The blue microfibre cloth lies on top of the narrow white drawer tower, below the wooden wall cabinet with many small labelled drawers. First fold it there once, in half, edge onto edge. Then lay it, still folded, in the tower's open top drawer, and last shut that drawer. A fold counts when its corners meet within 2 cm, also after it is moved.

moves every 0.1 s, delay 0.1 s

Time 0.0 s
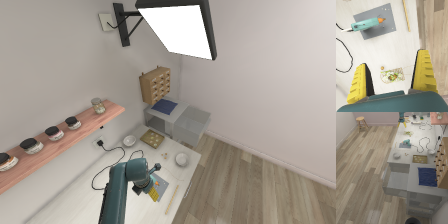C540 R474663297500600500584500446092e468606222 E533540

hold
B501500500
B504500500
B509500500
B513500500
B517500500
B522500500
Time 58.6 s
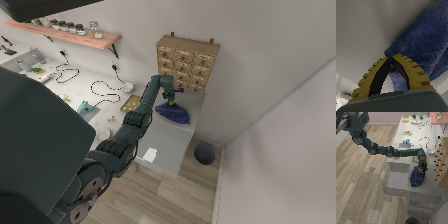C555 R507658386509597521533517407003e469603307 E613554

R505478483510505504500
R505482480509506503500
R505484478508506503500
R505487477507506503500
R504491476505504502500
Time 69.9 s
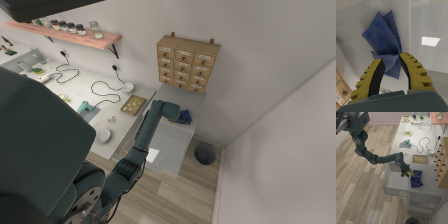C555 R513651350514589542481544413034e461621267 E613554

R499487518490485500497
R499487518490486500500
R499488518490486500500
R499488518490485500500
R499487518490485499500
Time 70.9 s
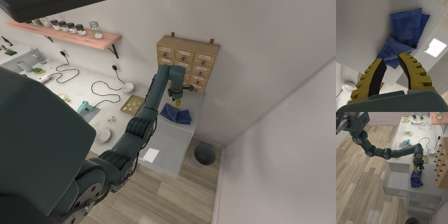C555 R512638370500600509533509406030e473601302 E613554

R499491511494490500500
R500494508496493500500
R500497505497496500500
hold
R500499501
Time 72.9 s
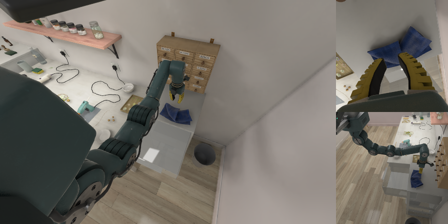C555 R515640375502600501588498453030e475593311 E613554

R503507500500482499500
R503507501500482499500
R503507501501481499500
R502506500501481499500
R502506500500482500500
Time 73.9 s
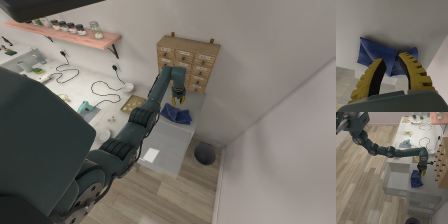C555 R518647375504600504598496521030e476596310 E613554

R502506501500482499500
R503506501500482499500
R502507500500482500500
R502507500501481500500
R502506500501481499500
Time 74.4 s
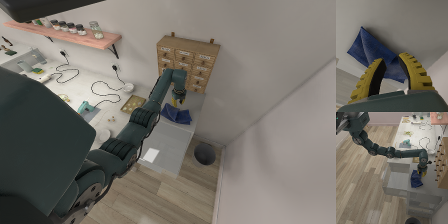C555 R519651376503600505586495550030e476596310 E613554

R502506500500482499500
R502508501500484499500
R502511500500487499500
R502520500500493500500
R502528501
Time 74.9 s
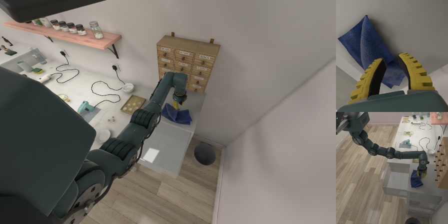C555 R520657376503600506567494574030e477597310 E613554

R501528500
R500522500
R500516500
R499512500
R499512498
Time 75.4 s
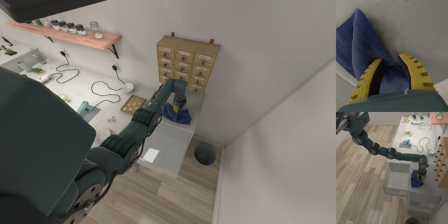C555 R520666376503600506568494573031e478598311 E613554

R498511498501500500475
hold
hold
hold
R499509497
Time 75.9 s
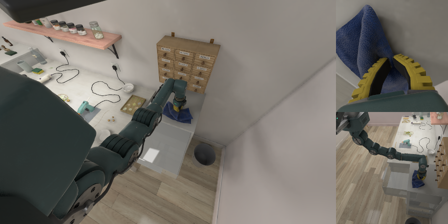C555 R520667376502600506568494573004e478598311 E613554

hold
R499508497
R498503497500502499500
R496497497500504498500
R493487497501507496500
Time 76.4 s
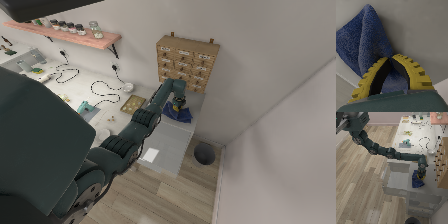C555 R520666376504600506569492572004e477599310 E613554

R491476497501510495500
R488471497502512494500
R486472497502514493500
R484478495503515492500
R483482496504515491500
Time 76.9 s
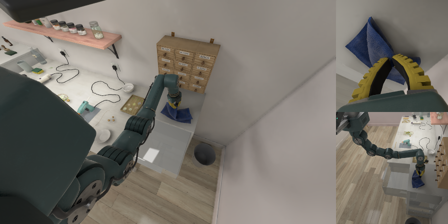C555 R513652374518598508582480553004e469604304 E613554

R481487496505515491500
R480491496505516491500
R479497495504516491500
R478502495503515490500
R478509496502515489500
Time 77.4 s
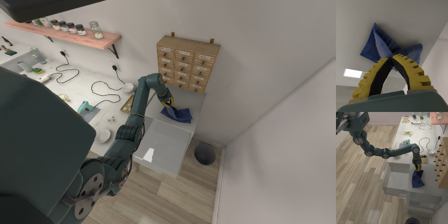C555 R502649372538592508589462526004e459610298 E613554

R478513496502514490500
R483512497502511492500
R488509497501507495500
R494504499500504498500
hold
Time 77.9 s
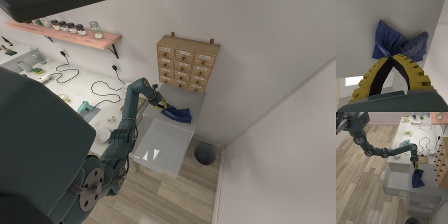C555 R494654370550586502586450509004e453613297 E613554

R500500500500500500500
hold
hold
R497503502500503499500
R494507504501506497500
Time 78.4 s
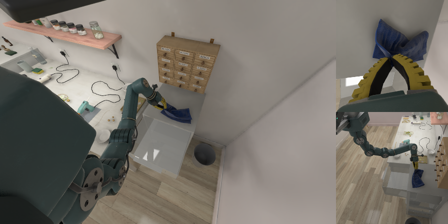C555 R493654371551586501586449507004e453613297 E613554

R490510506502509495500
R488513505502512494500
R489514505502509495500
R492513504
R495512503
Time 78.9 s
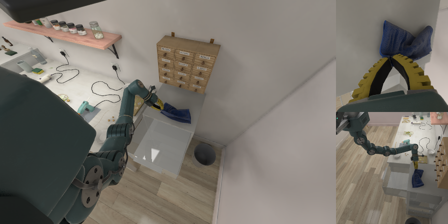C555 R488660373558582496581442493004e450611302 E613554

R496509502500500500524
R498505502
R499502500
hold
hold
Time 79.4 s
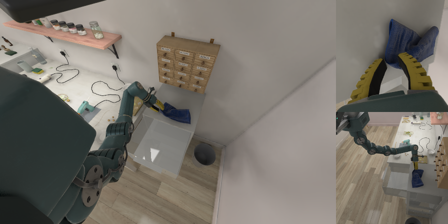C555 R487663374558582496581442493029e449611303 E613554

R497496500
R494490501500500501507
R492482501
R493476501500501502507
R502477500501503507500
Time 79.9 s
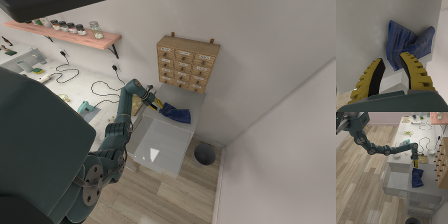C555 R484658374557582496582443493037e448610303 E613554

R513480500503506512500
R523482498503508515500
R527482498503508516500
R528481498504509516500
R528481498504509516503
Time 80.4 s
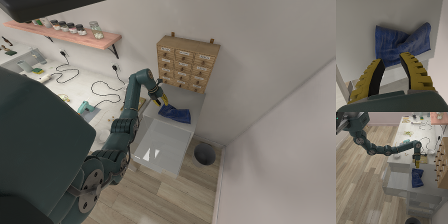C555 R495646373532595495592468478037e458605305 E613554

R528481499504508516500
R528482499503508516500
R524484498503507514500
R520486499503506511500
R513491498502504508500
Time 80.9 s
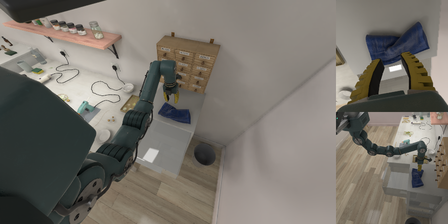C555 R509637372505600499593495464041e471596309 E613554

R508494500501502505500
R503498500500501502500
hold
hold
hold
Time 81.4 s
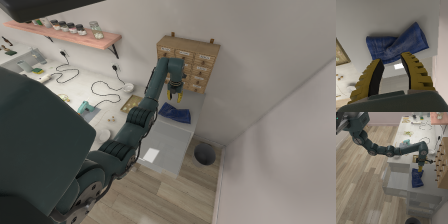C555 R511635372500600500592500462041e474594310 E613554

R501504501
R502509502500500500504
R503517503
R504525505500500500507
R505534507
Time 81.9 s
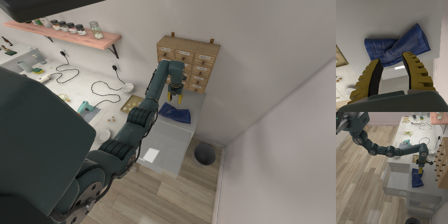C555 R512642374500600499592500462052e475595310 E613554

R507539509
R506538507
R504533505
R502529503
R501526502501500499503
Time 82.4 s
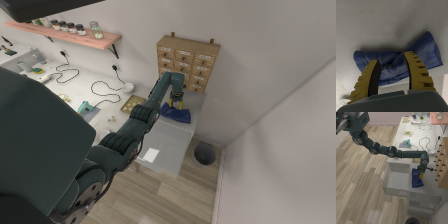C555 R515660377500600499592500462052e476595313 E613554

R500520500
R500514500
R500509500501500500497
R499510499500500501508
R498510498500500501500
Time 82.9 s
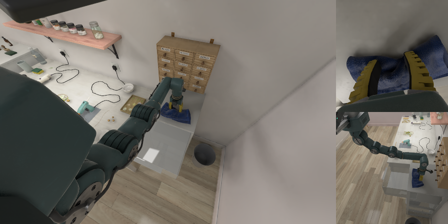C555 R515667378501600500592499462054e476595315 E613554

R498510498
hold
R498509495499500501508
hold
R498509496500500501511
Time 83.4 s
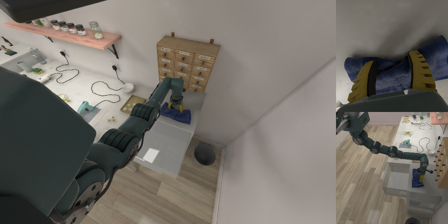C555 R515668378501600500592499462070e477595315 E613554

R498510496
R498509496499500501513
R497509496
R497509496
hold
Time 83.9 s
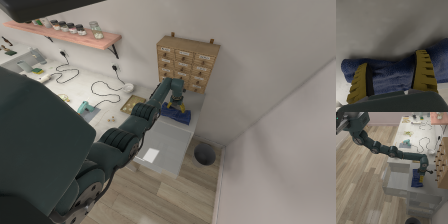C555 R515668378500600501592500462087e477595315 E613554

hold
R497504496
R497498495
R498488496
R499477498500500500497
R500469499
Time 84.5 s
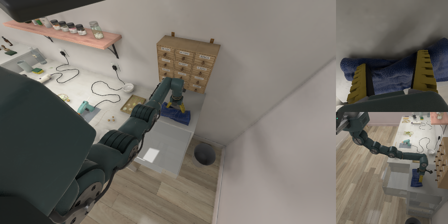C555 R515665377500600500592500462091e476596313 E613554

R499466496500500500490
R498461493
R497459490499500500490
R498463490
R498469492499500500497
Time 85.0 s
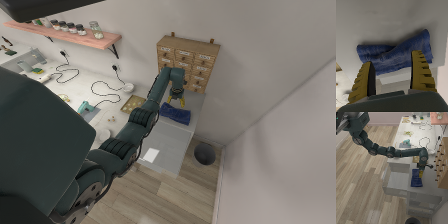C555 R514645374501600501592500462073e475596310 E613554

R499479494
R499488496
R500495498
hold
hold
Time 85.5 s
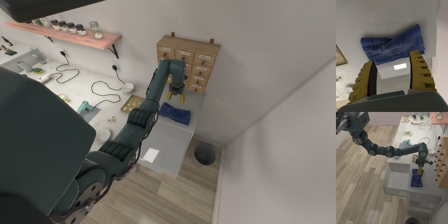C555 R514636371500600500592500462071e475595309 E613554

hold
R500501500500498500500
R501502499500496500496
R503504497500492499500
R505506495501489499496
R506507493501485498500
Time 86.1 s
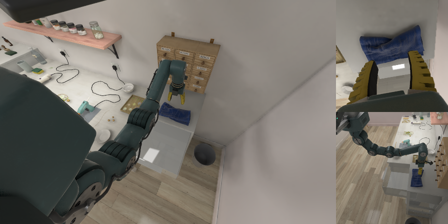C555 R514638370501600500595499470065e475596308 E613554

R507508492501483498495
R507509492501482498500
R507510492501481498496
R507509492501481498500
R507508493501481498496
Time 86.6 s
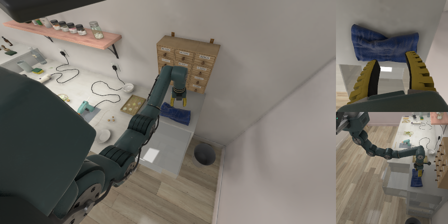C555 R518642367504600503600496499057e475600304 E613554

R507509493501482497500
R507509492500482497496
R507509492500481498500
R507509493501481498495
R506509492501482498500
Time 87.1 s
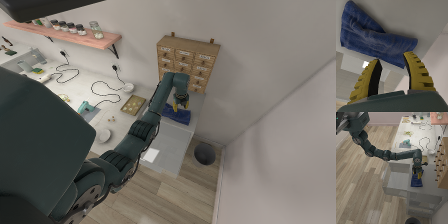C555 R522647362507600506592491538049e475606299 E613554

R506509492501482498496
R508509493501482498500
R507509492501481498495
R506509492501481498500
R507509492501482498496
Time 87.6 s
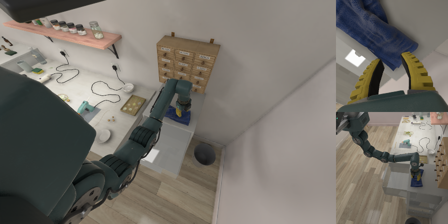C555 R526652358507599511573487567040e476609294 E613554

R507509493501482497500
R507508493501481497495
R506509493500481498500
R506509493500482498497
R505510494501485498500
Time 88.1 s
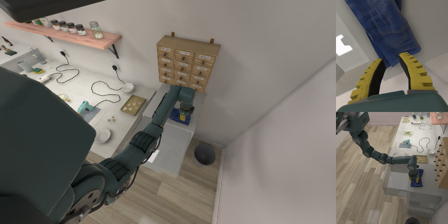C555 R529657354507599514545484588031e476612290 E613554

R504512495501488499500
R503517497
R502521499500498500500
R500518499
R500511500
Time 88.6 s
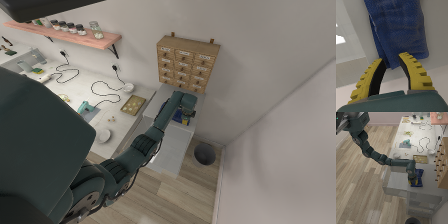C555 R531666352506599516531483593031e476614288 E613554

R500505500
hold
R500503499500500500490
R500503499500500500490
R499502499500500500490
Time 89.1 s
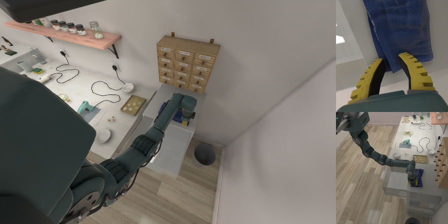C555 R531667352506599516531483593023e476614288 E613554

R499501500500500500490
R499502500500500500490
R500501500500500500493
hold
R500500500500501500497
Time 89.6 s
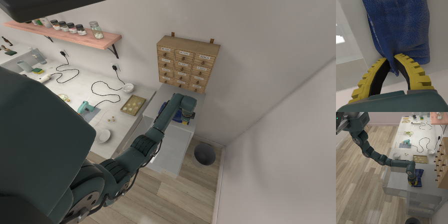C555 R531668352506599516531483594007e476615288 E613554

hold
hold
hold
R500496500503499499500
R500491501506499498500
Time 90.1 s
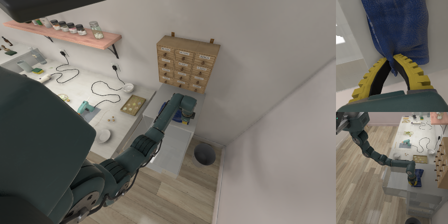C555 R531667352506598517532482593005e476615287 E613554

R500487500510500496500
R500484500513501495500
R497489493514503496500
R495495489513504497500
R494500487510504498500
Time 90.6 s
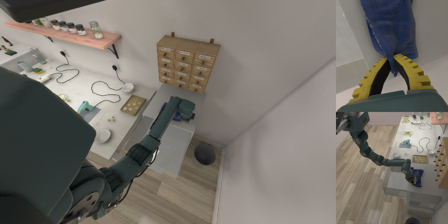C555 R530661350514592536532461586005e469621275 E613554

R495500491507503499500
R497500495504502500500
hold
hold
hold
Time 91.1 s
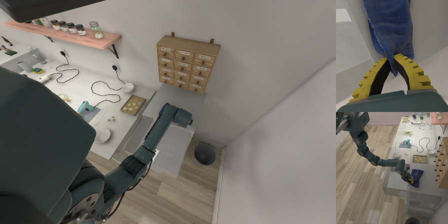C555 R528661347517588544535453581005e466623269 E613554

R500501500
hold
R501501501496500501500
R501503502491499503500
R501504504488499504500
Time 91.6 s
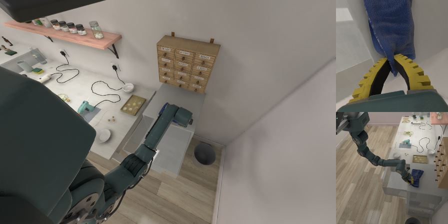C555 R529661347516590540535457583005e467622271 E613554

R501506503485499505500
R501506503483499506500
R501505504485500506500
R501506503490500504500
R501508503
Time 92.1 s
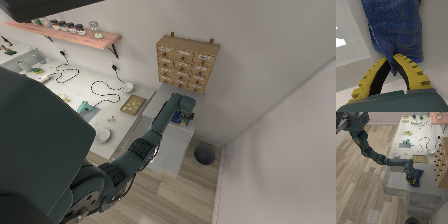C555 R529665349505599514537485592005e475615286 E613554

R501508503499500500500
R501507503500500500533
hold
hold
hold
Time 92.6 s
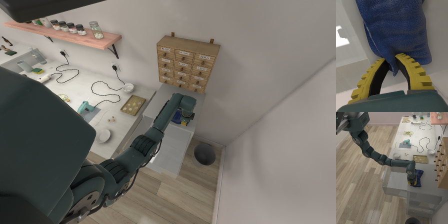C555 R530667350505599513537486592027e476614288 E613554

hold
hold
R499503499500500500497
R499500499499500500500
R499495499498500501497
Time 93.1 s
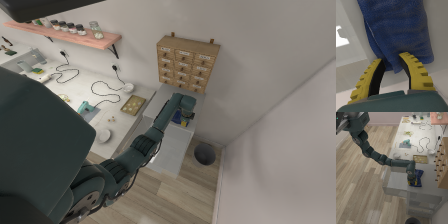C555 R530667350505599513537486592034e476614288 E613554

R500487501496500501500
R501479502494500502497
R501475503494500502500
R501477502494500502500
R500483501495500502500
